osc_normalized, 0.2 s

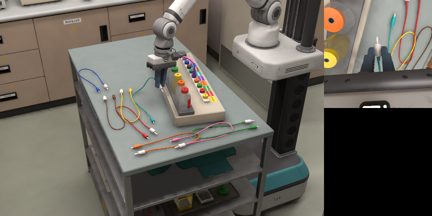R 674 197 127, 15 9 -98, 96 23 17, 14. Base. Camera 1173 1487 924, -30 -78 -55, -92 38 -3

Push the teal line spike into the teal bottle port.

[-0.114, -0.133, 0.190, -0.346, -0.180, 0.183, 1.00, 0.000, 0.000, 0.000]
